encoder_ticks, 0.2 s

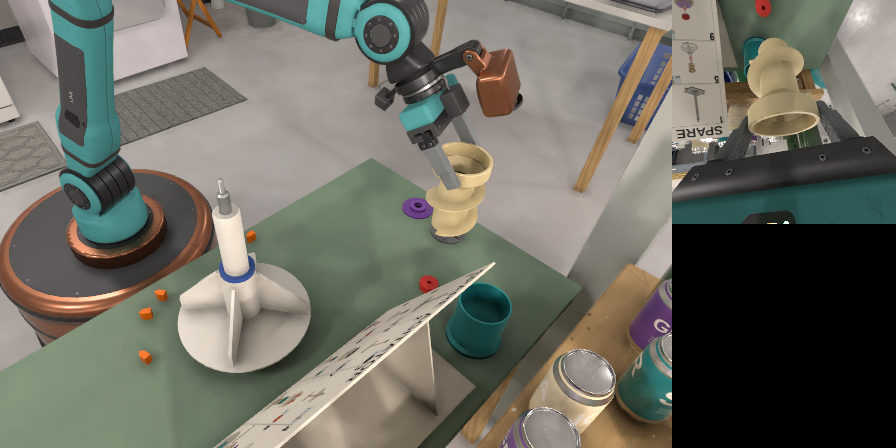R joints -8 15 83 -4 45 7, 938 117 295, 61 4 -79, -5 100 1, 85. Base. Camera 1092 -475 724, -39 61 -69, 84 55 2
1953,2218,2987,2000,2561,2133,85,0,0,2048

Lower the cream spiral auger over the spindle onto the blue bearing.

1986,2166,2995,2025,2604,2092,81,0,0,2048
